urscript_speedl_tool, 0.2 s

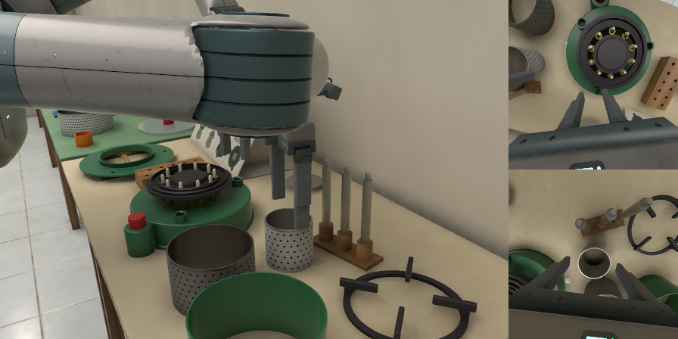R 45 366 745, 0 100 0, 27 0 -96, 112. L -56 331 952, 0 100 0, -79 0 61, 44. Base. Camera 1274, -2 37 93, 100 5 0

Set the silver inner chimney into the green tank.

speedl(in_tool([0.000, 0.000, 0.000, 0.00, 0.00, 0.00]), a=5) # right
rq_move(32) # right
speedl(in_tool([-0.140, -0.060, 0.005, 0.00, 0.00, -1.76]), a=5) # left
rq_move(168) # left
set_base([0.000, 0.000, 0.00])
